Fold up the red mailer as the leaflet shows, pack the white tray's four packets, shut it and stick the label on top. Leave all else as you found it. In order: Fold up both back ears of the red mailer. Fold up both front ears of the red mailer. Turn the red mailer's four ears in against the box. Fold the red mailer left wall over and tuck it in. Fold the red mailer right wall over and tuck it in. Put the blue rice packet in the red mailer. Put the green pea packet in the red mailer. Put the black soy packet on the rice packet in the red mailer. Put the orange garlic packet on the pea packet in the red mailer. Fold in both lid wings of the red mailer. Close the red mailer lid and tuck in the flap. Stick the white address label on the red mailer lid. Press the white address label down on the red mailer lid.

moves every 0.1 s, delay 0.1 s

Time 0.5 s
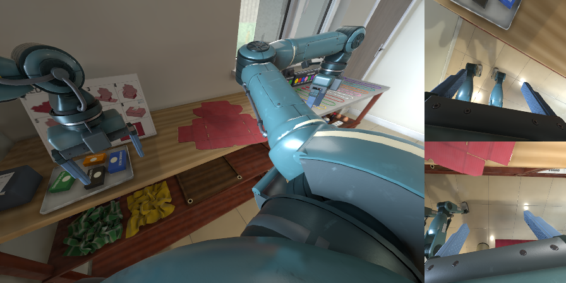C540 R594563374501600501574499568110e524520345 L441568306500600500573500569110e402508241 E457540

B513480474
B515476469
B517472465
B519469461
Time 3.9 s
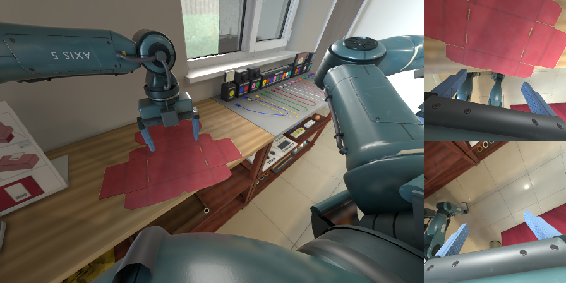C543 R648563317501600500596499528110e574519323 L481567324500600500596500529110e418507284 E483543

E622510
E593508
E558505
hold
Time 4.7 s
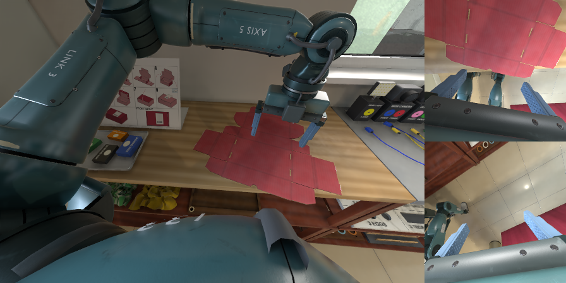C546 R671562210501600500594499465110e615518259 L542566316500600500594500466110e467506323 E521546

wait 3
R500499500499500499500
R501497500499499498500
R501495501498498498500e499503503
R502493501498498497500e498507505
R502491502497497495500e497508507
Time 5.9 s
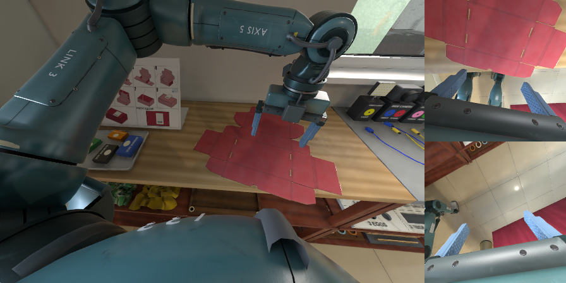C546 R673556211511599493595487471110e613523264 L542566316500600500594500466110e467506323 E521546

R504482511493492491500e492515512
R504480514493490490500e492518512
R504478518492488489500e490519513
R503478523491487488500e489522513
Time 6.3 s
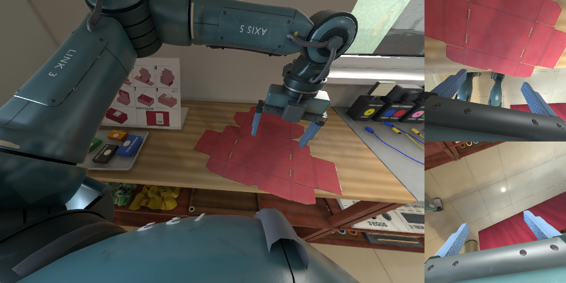C546 R674548216526596486595472485110e610529269 L542566316500600500594500466110e467506323 E521546

R502477528490485488500e488525513
R500477534489482487500e485527513
R498478540488480487500e484528512
R495479547488478487500e482531511
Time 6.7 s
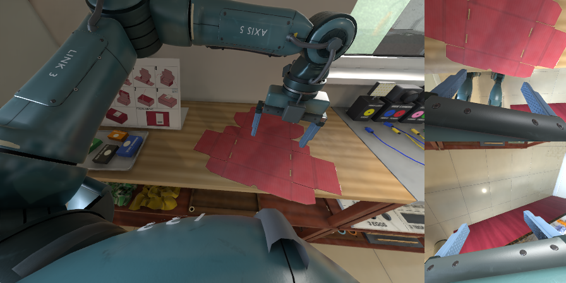C546 R675538228547586480588455512110e604540274 L542566316500600500594500466110e467506323 E521546

R491481554487475487500e481533509
R486484560486472487500e480533507
R479488567484470487500e476536506
R472494572484468487500e475537503
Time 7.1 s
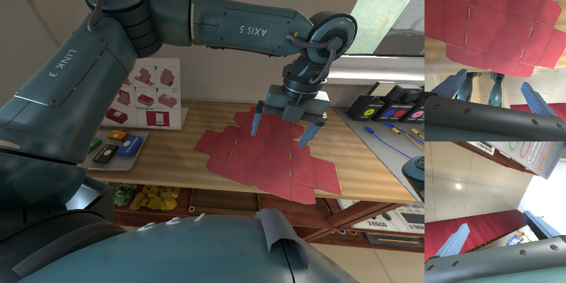C546 R671530251569571486567446551110e596554278 L542566316500600500594500466110e467506323 E521546

R465500575484466488500e474537500
R457505577484465489500e474536497
R450508576485466489500e475533495
R447511573487468489500e478530493
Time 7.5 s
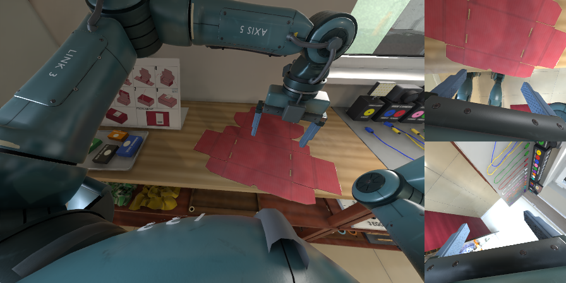C546 R656529284582556509522455586110e585570279 L542566316500600500594500466110e467506323 E521546

R446512568489471491500e484525491
R449512562492477492500e493518490
R455511557495484492500e502513490
R466511551497492492500e511507491
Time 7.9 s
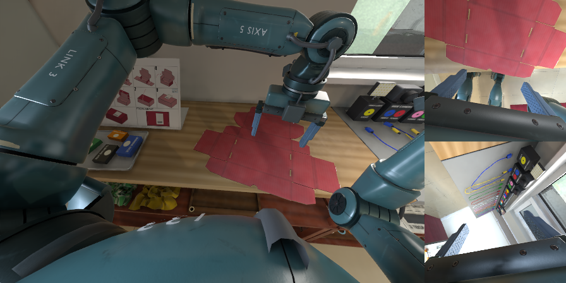C546 R632534313581547534478471593110e578581275 L542566316500600500594500466110e467506323 E521546

R478510543498498490500e520501491
R490507536498501487500e528495490
R499503529496501482500e532492488
R506499523492501476500e534488487
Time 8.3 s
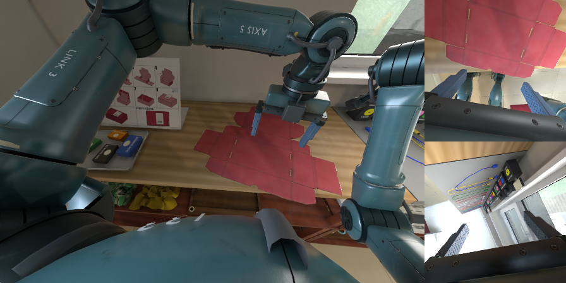C546 R621539332585536538467481593110e585582271 L542566316500600500594500466110e467506323 E521546

R510497518487500471500e536486485
R513494514482499468500e536484483
R514495511477499465500e535483481
R515498509473500464500e534482479
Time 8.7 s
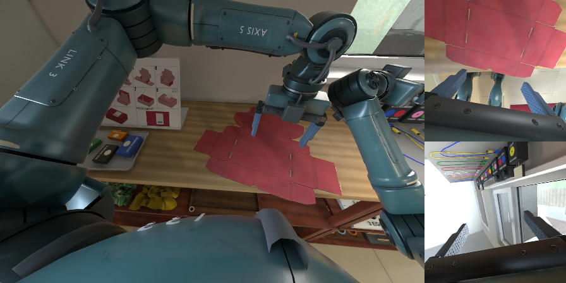C546 R624539341594506534466513593110e599577265 L542566316500600500594500466110e467506323 E521546

R517504507471501464500e532482477
R520508506469501465500e531481475
R521512507468501465500e529480473
R518514514467497464500e526478474
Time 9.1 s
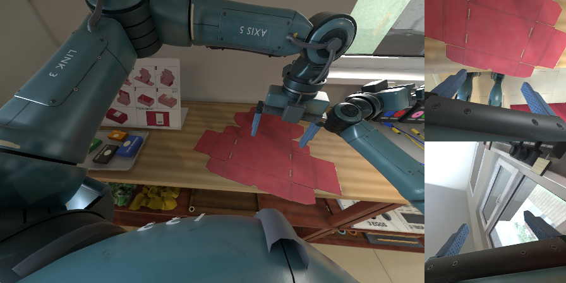C546 R631540344588471538488563576110e613569255 L542566316500600500594500466110e467506323 E521546

R507512526469490465500e520478480
R490508536474482471500e514481486
R473505541479477479500e508484494
R461503541483474484500
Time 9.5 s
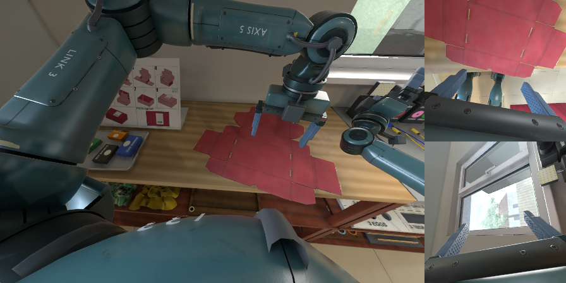C546 R634545354561454565521588542110e622560247 L542566316500600500594500466110e467506323 E521546

R453502539484473487500
R450504534484474489500
R447507529484474489500
R447510522484475489500
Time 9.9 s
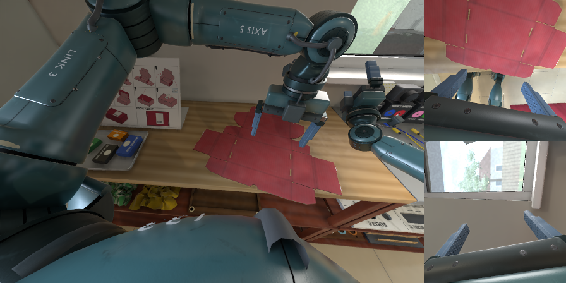C546 R616547370523465591528592528110e623555248 L542566316500600500594500466110e467506323 E521546

R450514517483476489500
R454517511482478489500
R458521505481480488500
R463523499481482488500
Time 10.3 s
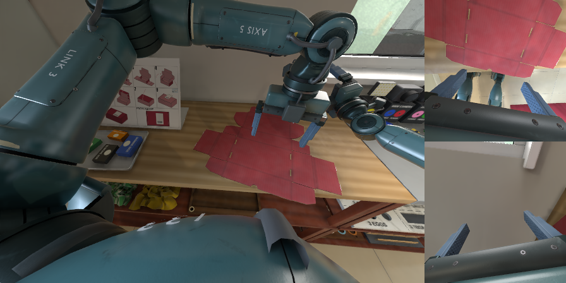C546 R596553378486489598536592515110e622550251 L542566316500600500594500466110e467506323 E521546

R470525495481483487500
R475526492481485487500
R480526488481486487500e498491505
R486525485481488487500e498494504
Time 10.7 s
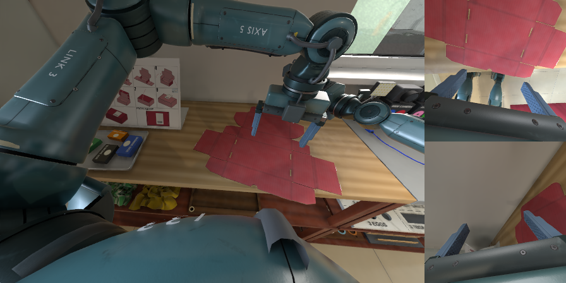C546 R583564376463521591551586500110e622544254 L542566316500600500594500466110e467506323 E521546

R492526482480489487500
R496523480481490488500
R500522479481492488500
R504520478482493487500e497491504
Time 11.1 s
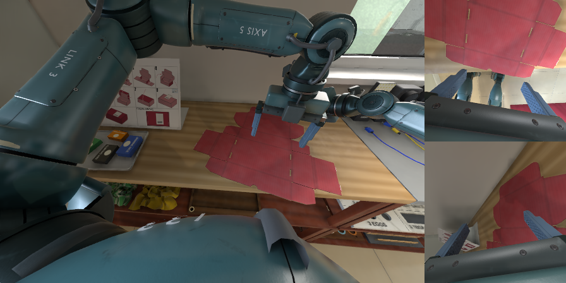C546 R579575368457552573567573487110e621541255 L542566316500600500594500466110e467506323 E521546

R507517477482494487500e498493504
R510514476483495488500e498492503
R512511477484496489500e498491503
R513509477485497489500e498491503
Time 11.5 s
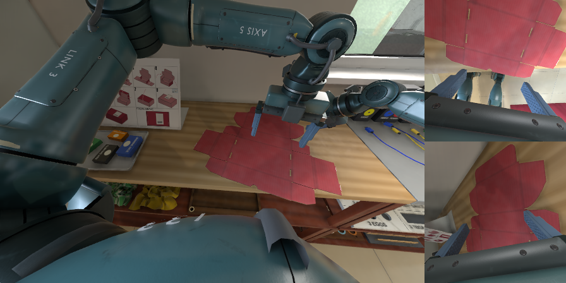C546 R582582359463577553580555477110e620537257 L542566316500600500594500466110e467506323 E521546

R514507478485497489500e497492504
R514505478486498490500e498492502
R515502479487499490500e498494503
R515501480488499491500
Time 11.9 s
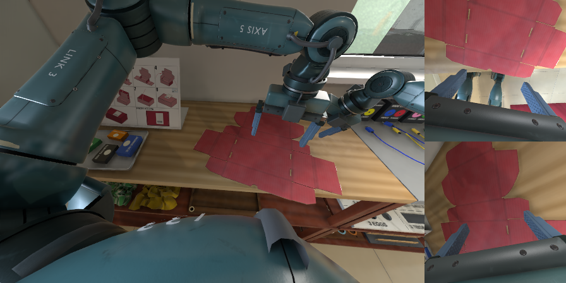C546 R588585349475591533589536470110e619533258 L542566316500600500594500466110e467506323 E521546

R514500481489499492500
R513499483489500492500
R512497484490500492500
R511496486492500493500
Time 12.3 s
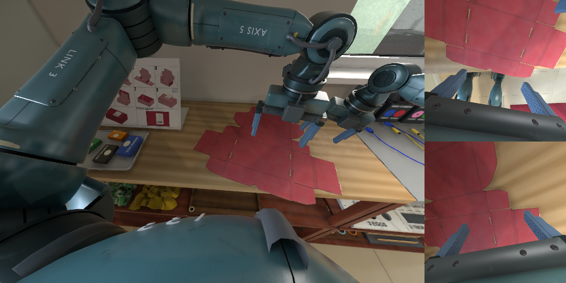C546 R594585341487598517592518466110e619531258 L542566316500600500594500466110e467506323 E521546

R510497487493500495500e499498502
R509497489493501495500e499501501
R508497491494501496500e499498500
R506497493496500497500e499496501
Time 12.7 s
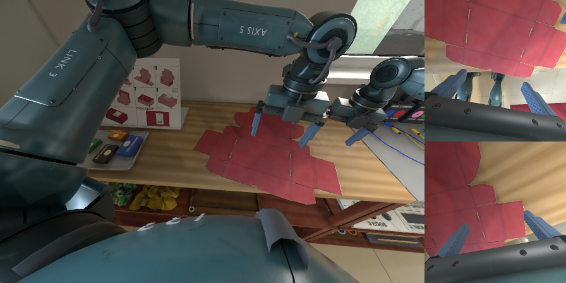C546 R598583335495600506593506464110e618529259 L542566316500600500594500466110e467506323 E521546

R505497494497500497500e500498499
R503499495497500498500
R502499497
hold
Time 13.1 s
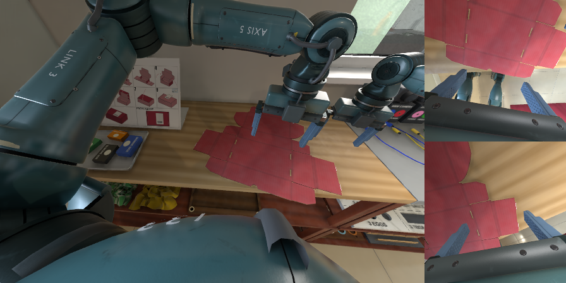C546 R601582332499600500593501464110e618528259 L542566316500600500594500466110e467506323 E521546

R500500500
hold
hold
R501506505500500499460 L491508518500500500460
R502512510500500499460 L482516536500500500460
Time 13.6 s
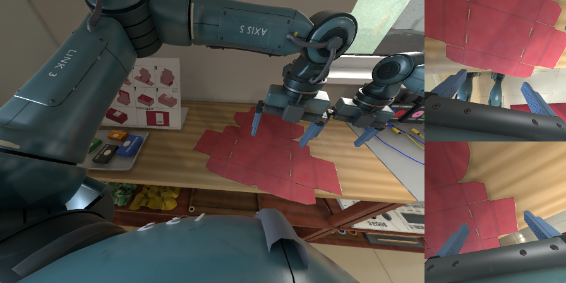C546 R601582332500600500593500464110e618528259 L542566317500600500594500465110e467506323 E521546

R502516513500500500460 L478520545500500500460
R502515512500500500460 L478520544500501500460
R502515510500500500460 L479519543500501500460
R502515509500501500460 L479519543500500500460
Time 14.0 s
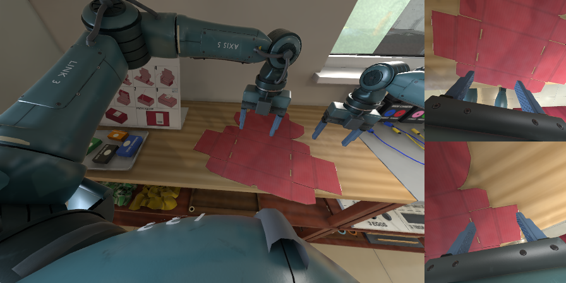C546 R602589337500600500593500464077e615531263 L533575336500600500594500465077e459512327 E521546

R503517509500500500460 L479519543500500500460
R504517508500500500460 L478519543501500500460e489513505
R503517508500500500460 L479519543501500500460e490511503
R503516507501500499460 L479520543501501500460
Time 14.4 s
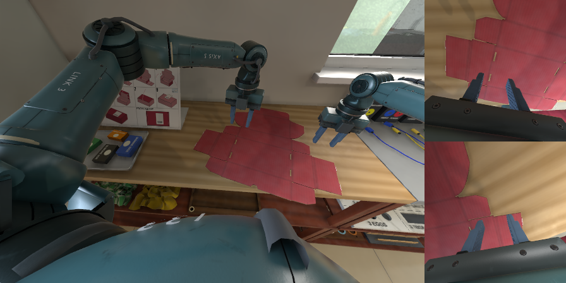C546 R603596341500600499593500463041e613535266 L524583354500600500594500465041e453519330 E521546

R503517508501500499463 L483523541500501500463
R503516507500500500500 L487528539
R502510505 L495536532
L502539524
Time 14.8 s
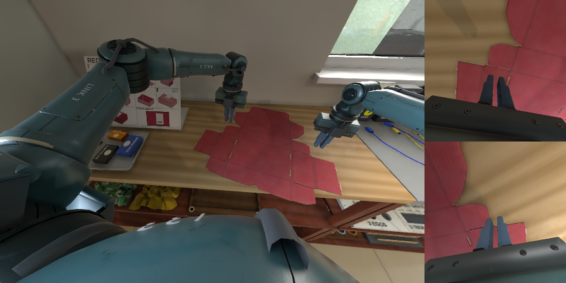C546 R604603344500600500593499464005e610539269 L517594371500600499593500464005e453526331 E521546

L504526513
L502509504
L501500500
hold
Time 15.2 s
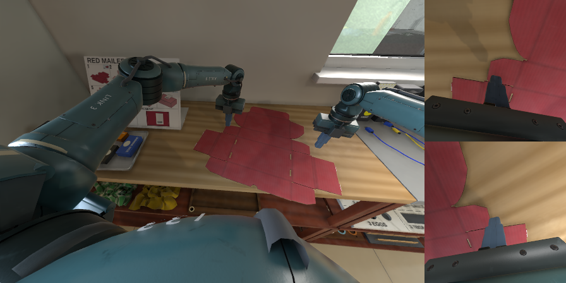C546 R604603344501600500593500464000e609539270 L518603376500600499593500464000e459534331 E521546

R500502499 L500502500
R500511496 L500511499
R500520493 L500521498
R500522494 L500522498
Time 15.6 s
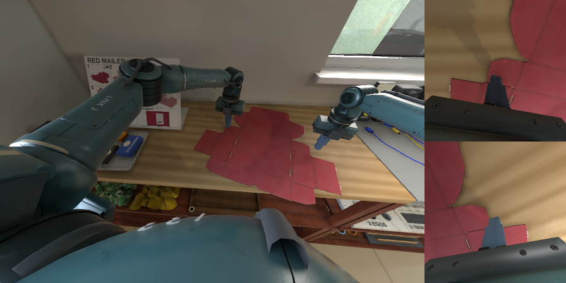C546 R604606343501600500593499464000e610540269 L518606376500600500593500464000e459535332 E521546

R499519498 L500516499
R499510500 L500508500
hold
R499506500 L500506500500501500500
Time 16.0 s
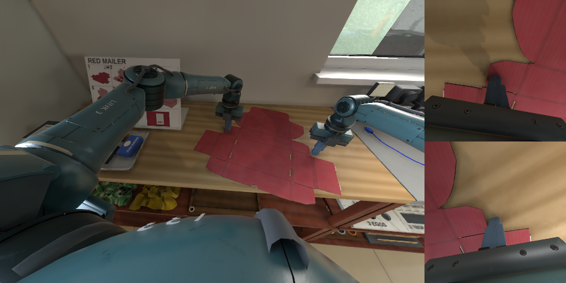C546 R604611342501600500593499464000e611543269 L518611376500600500593500464000e460538332 E521546

hold
hold
R497504501
R495502502
R493501503
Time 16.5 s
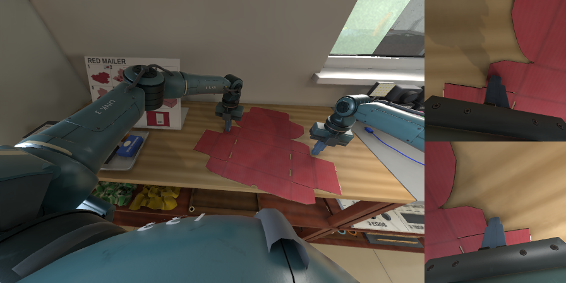C546 R604611342501600500593499463000e611543269 L518611376500600500593500463000e459538332 E521546

R492501504500500501500e497497503
R495498503
R497494502
R496486502
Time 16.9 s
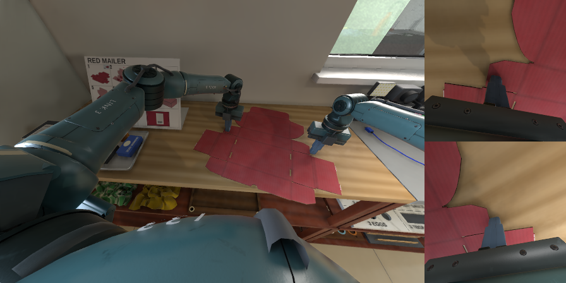C546 R602610343501600500593499463000e610542270 L518611376500600500593500463000e459538332 E521546

R493480504
R488477506
R483477507
R476480510501500503500
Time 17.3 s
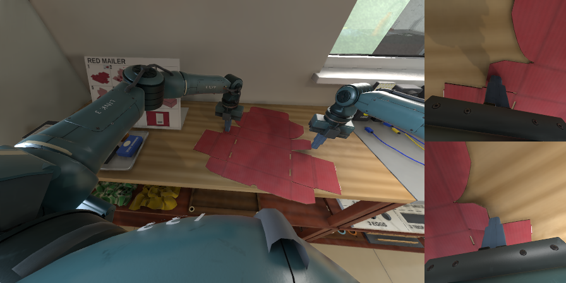C546 R600602344501600500593499463000e609539270 L518611376500600500593500463000e459538332 E521546

R470486512502500505500
R465497514502499506500
R465505515502499506500e488503511
R467512513502500507500e488505510
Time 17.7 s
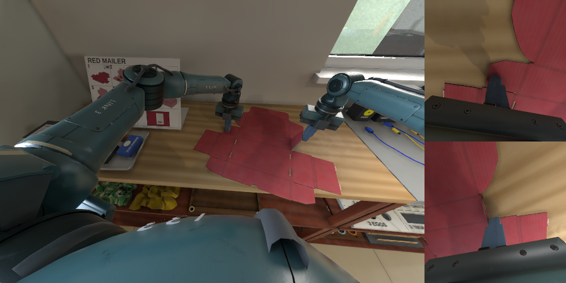C546 R588597349495600502593506463000e606537273 L518611376500600500593500463000e459538332 E521546

R471517512502500507500
R478521509
R485522507501500502500
R491522505
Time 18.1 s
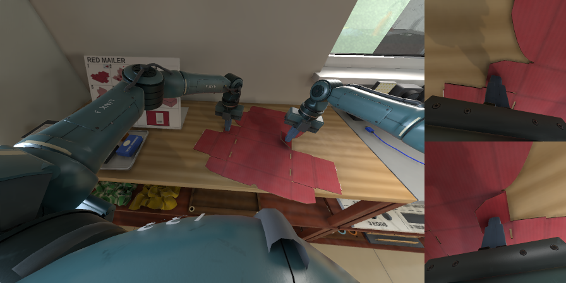C546 R576604353488599505592513464000e601540278 L518610376500600500593500463000e459538332 E521546

R496520503 L501504499
R498512501 L501498499
R499509501 L498492500
L484492508
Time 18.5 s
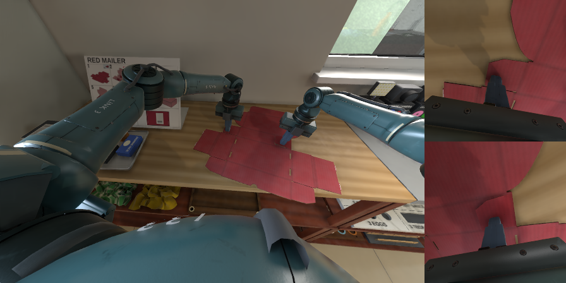C546 R575608354487599506592514464000e599544279 L518609376500600500593500463000e459538332 E521546

L472500512e479496502
L479508509e486499501
L494511504
L504509500
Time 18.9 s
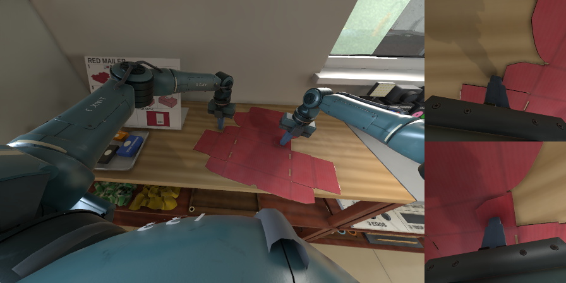C546 R575609354487599505592514464000e599544279 L510610379500600500593500463000e453536333 E521546

L506504499
L506501499
L506501499
L505498500
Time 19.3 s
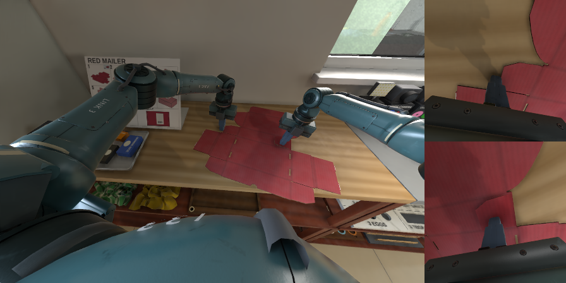C546 R575609354487599506592514464000e598544279 L511611378500600500593500463000e455537333 E521546

L505494499
L506487499
L509481497
L514477495
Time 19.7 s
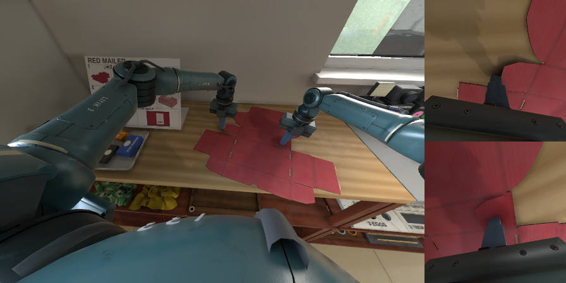C546 R575609354487599505592514464000e599544279 L512608378499600501593501463000e455536332 E521546

L519477493
L525481491499500497500
L531487489498500495500
L536499487497501494500
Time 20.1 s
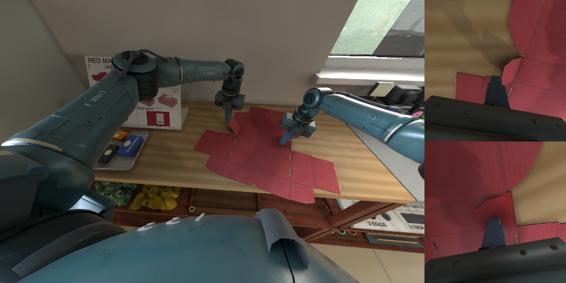C546 R575609354487599506592514464000e599544279 L519597376501600500593499464000e458531332 E521546

L536507488497500493500
L533512488497500493500
L529517490497500494500
L522521492498500496500
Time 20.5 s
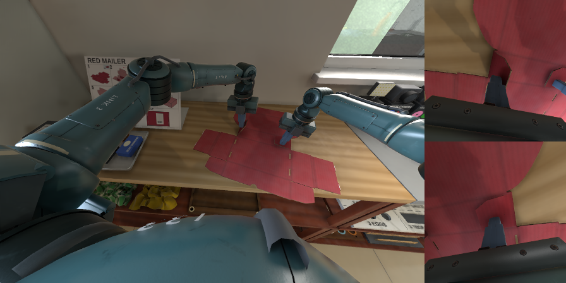C546 R575609354487599506592514464000e598544279 L533600370510599496593489464000e465534331 E521546

L516523495
L510522498
L506520499
L502513500
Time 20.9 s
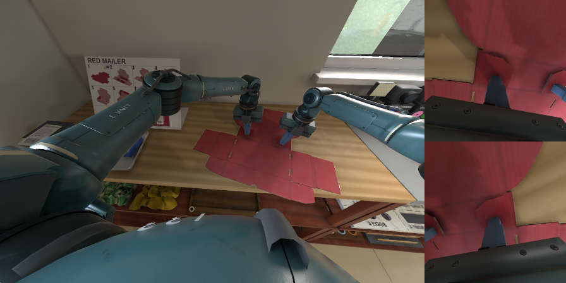C546 R575609354487599506592514464000e598544279 L539609367513599495592486464000e470540329 E521546

hold
hold
R501506499 L500506501
R507491497499500499500 L494491503500500501500
R515475494498500497500 L485475507501500503500
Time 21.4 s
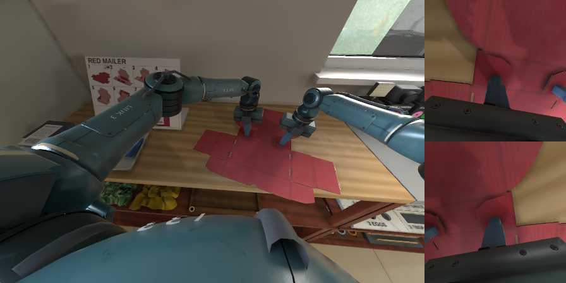C546 R575609354487599506592514464000e599544279 L540609367513599495592486464000e471541329 E521546

R529468489497500492500 L471469512504500507500
R538476481496500489500 L459476512505500511500e482475504
R534490470497500491500 L455490501503500509500
R521500458e535492467 L458500485
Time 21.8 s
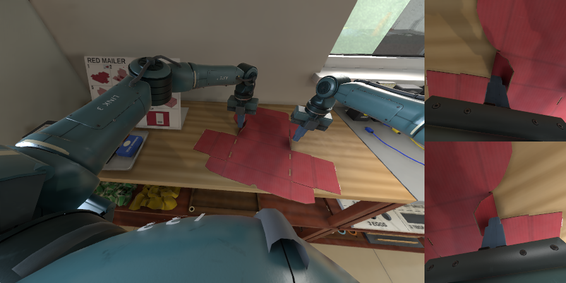C546 R586599349497600502593503463000e604538275 L528599371503600499593497463000e464532330 E521546

R504504451e534495464 L465505469
R491505449e528495466 L472505458
R485505448 L477505454
R485505448 L478505454
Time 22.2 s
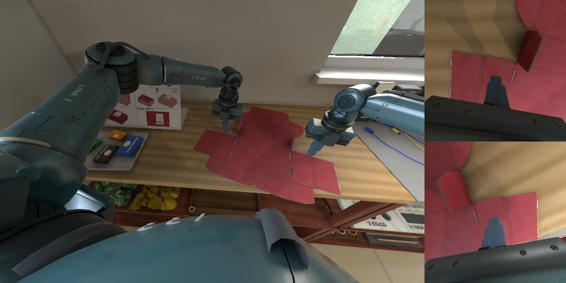C546 R589600329501600501593500463000e618535260 L513600360500600501593500463000e445527332 E521546

R485505449 L477505454
R487507450 L478506454
R499513454 L483513457
R512518460 L489519462e493504499
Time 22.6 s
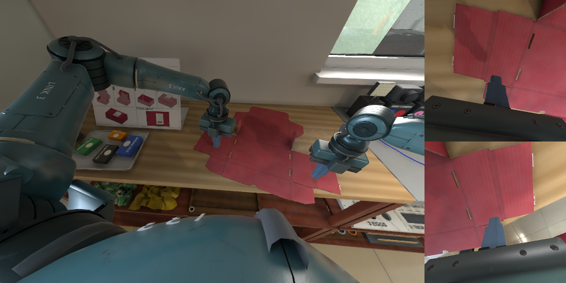C546 R583602307501600501593500463000e626536246 L503602340501600501593500464000e431525329 E521546

R512513476 L495514477e500503500
hold
L500501500
hold
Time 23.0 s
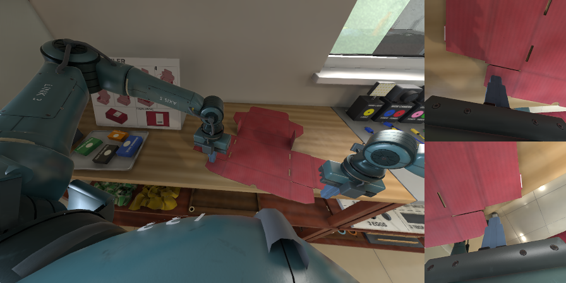C546 R586607296500600501593500463000e629538236 L500607330500600501593500463000e429526329 E521546

hold
hold
R499506501 L499506502
R498512502 L498512504
R498514502e498503506 L498513503
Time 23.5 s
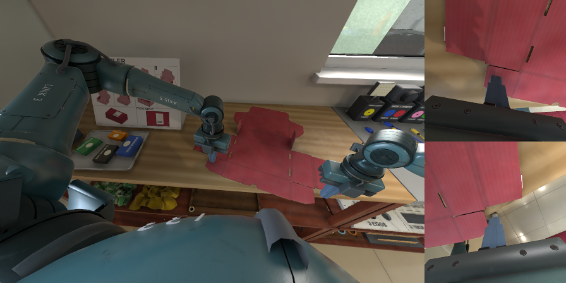C546 R586608297500600500593500463000e629538237 L500608330500600500593500463000e429526329 E521546

R499511501e499499504 L499511501
R500506501e499500502
L499509500
hold
